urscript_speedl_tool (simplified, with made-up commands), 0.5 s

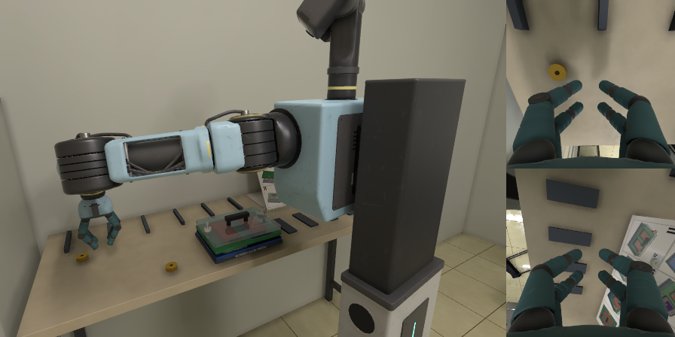R 162 344 988, 0 100 0, -62 0 78, 22, tips 18 -19 131, 19 19 131, -19 19 131, -19 -19 131. L -435 406 710, 2 100 0, 88 -2 48, 22, tips 19 19 131, 19 -20 131, -19 -19 131, -19 19 131. Base. Camera 1267, 0 27 96, 100 1 0

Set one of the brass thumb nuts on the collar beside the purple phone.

right: speedl(in_tool([0.001, 0.000, 0.000, 0.00, 0.00, 0.00]), a=5)
right: rq_move(205)
right: set_thumb([0.000, 0.000, 0.000])
right: set_index([0.000, 0.000, 0.000])
right: set_middle([0.000, 0.000, 0.000])
right: set_ring([0.000, 0.000, 0.000])
left: speedl(in_tool([0.035, -0.083, 0.021, 0.00, 0.00, 0.00]), a=5)
left: rq_move(204)
left: set_thumb([0.000, 0.000, 0.000])
left: set_index([0.000, 0.000, 0.000])
left: set_middle([0.000, 0.000, 0.000])
left: set_ring([0.000, 0.000, 0.000])
set_base([0.000, 0.000, 0.000])
